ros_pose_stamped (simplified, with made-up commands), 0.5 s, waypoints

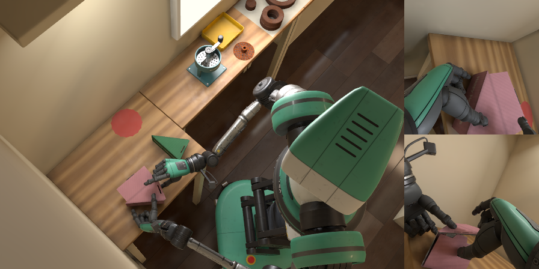R 499 -103 90, 80 32 -51, 52 5 85, 54, tips 15 0 124, 15 93 125, 6 44 74, -10 40 66, -21 39 59. L 547 -41 48, 22 -92 -33, -76 -38 53, 63, tips 16 7 124, 15 -99 125, 6 -43 74, -10 -40 66, -22 -39 59. Base. Camera 427 299 1635, -7 -35 -93, -100 8 4
right_pose: {position: {x: 0.4994, y: -0.1029, z: 0.0896}, orientation: {x: 0.537, y: 0.682, z: 0.430, w: 0.248}}
right_gripper: {position: 0.0539}
right_thumb: {thumb_x: 0.0148, thumb_y: -0.0004, thumb_z: 0.1242}
right_index: {index_x: 0.0148, index_y: 0.0933, index_z: 0.1255}
right_middle: {middle_x: 0.0063, middle_y: 0.0437, middle_z: 0.0742}
right_ring: {ring_x: -0.0101, ring_y: 0.0400, ring_z: 0.0657}
right_little: {little_x: -0.0211, little_y: 0.0388, little_z: 0.0595}
left_pose: {position: {x: 0.5468, y: -0.0405, z: 0.0480}, orientation: {x: 0.762, y: -0.295, z: 0.327, w: 0.475}}
left_gripper: {position: 0.0629}
left_thumb: {thumb_x: 0.0161, thumb_y: 0.0067, thumb_z: 0.1244}
left_index: {index_x: 0.0149, index_y: -0.0990, index_z: 0.1255}
left_middle: {middle_x: 0.0061, middle_y: -0.0434, middle_z: 0.0738}
left_ring: {ring_x: -0.0099, ring_y: -0.0401, ring_z: 0.0660}
left_little: {little_x: -0.0217, little_y: -0.0390, little_z: 0.0594}
base: {forward: 0.0000, left: 0.0000, turn_left: 0.000}

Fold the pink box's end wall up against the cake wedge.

right_pose: {position: {x: 0.5019, y: -0.1020, z: 0.0892}, orientation: {x: 0.537, y: 0.682, z: 0.430, w: 0.248}}
right_gripper: {position: 0.0525}
right_thumb: {thumb_x: 0.0155, thumb_y: 0.0012, thumb_z: 0.1250}
right_middle: {middle_x: 0.0063, middle_y: 0.0438, middle_z: 0.0735}
right_ring: {ring_x: -0.0102, ring_y: 0.0404, ring_z: 0.0659}
right_little: {little_x: -0.0207, little_y: 0.0388, little_z: 0.0594}
left_pose: {position: {x: 0.5462, y: -0.0413, z: 0.0466}, orientation: {x: 0.763, y: -0.297, z: 0.328, w: 0.472}}
left_gripper: {position: 0.0584}
left_thumb: {thumb_x: 0.0101, thumb_y: 0.0027, thumb_z: 0.1244}
left_index: {index_x: 0.0150, index_y: -0.0984, index_z: 0.1251}
left_middle: {middle_x: 0.0061, middle_y: -0.0433, middle_z: 0.0739}
left_little: {little_x: -0.0215, little_y: -0.0389, little_z: 0.0593}
